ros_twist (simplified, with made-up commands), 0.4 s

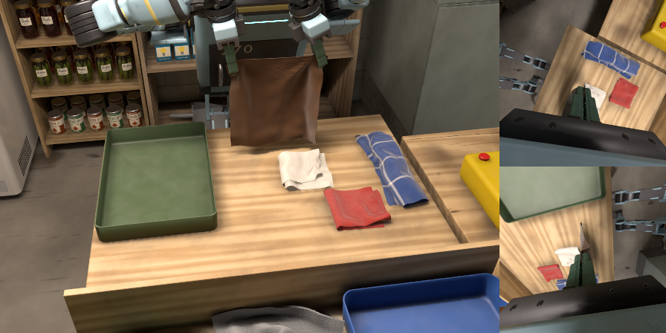R 435 -96 260, 1 16 -99, -100 0 -1, 2. L 436 112 260, -2 33 -94, 98 19 4, 2. Base. Camera 1527 -199 832, -78 10 -62, 14 99 -1

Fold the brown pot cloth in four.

right_twist: {linear: {x: 0.000, y: 0.000, z: 0.000}, angular: {x: 0.00, y: 0.00, z: 0.00}}
right_gripper: {position: 0.003}
left_twist: {linear: {x: -0.006, y: -0.003, z: 0.000}, angular: {x: -0.06, y: -0.16, z: 0.62}}
left_gripper: {position: 0.000}
cmd_vel: {linear: {x: 0.000, y: 0.000}, angular: {z: 0.000}}
